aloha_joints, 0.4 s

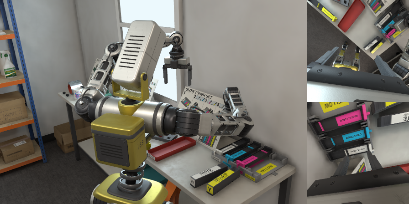R joints 66 34 -54 65 -118 100 -37, 559 -281 173, 0 0 -100, -86 51 0, 55. L joints 130 1 -99 69 -50 98 -112, 399 -51 471, 0 0 -100, 0 -100 0, 110. Torso joints 464. Base. Camera -873 -555 901, 83 42 -36, 43 -90 -6
[2.276, 0.012, -1.721, 1.203, -0.865, 1.705, -1.956, 1.00, 1.145, 0.587, -0.944, 1.136, -2.058, 1.743, -0.638, 0.50, 0.464, 0.000, 0.000, 0.000]

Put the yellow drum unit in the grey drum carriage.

[2.277, 0.011, -1.721, 1.202, -0.864, 1.705, -1.956, 1.00, 1.151, 0.489, -0.903, 1.144, -2.109, 1.800, -0.011, 0.50, 0.464, 0.000, 0.000, 0.000]
